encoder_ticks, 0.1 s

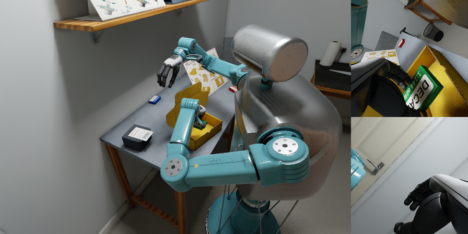R joints 81 62 -38 123 101 -58 2, 447 -143 363, 26 43 -87, 43 75 50, 37, tips 15 21 124, 21 73 126, 4 73 125. L joints 79 4 -78 109 73 -60 -27, 320 -169 139, 24 -26 -94, 53 85 -10, 52, tips 16 -13 125, 21 -81 125, 5 -81 125. Torso joints 266. Base. Camera 311 590 734, 12 -79 -60, -99 -11 -5
2972,2753,1617,3452,3202,1393,2069,37,15,21,124,21,73,126,4,73,125,2950,2089,1164,3288,2883,1367,1745,52,16,-13,125,21,-81,125,5,-81,125,266,0,0,2048

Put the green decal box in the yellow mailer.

2969,2753,1616,3453,3201,1396,2069,37,16,21,124,21,73,126,4,73,125,2987,1987,1082,3173,2922,1406,1666,38,17,-30,123,21,-72,124,5,-74,124,267,0,0,2048
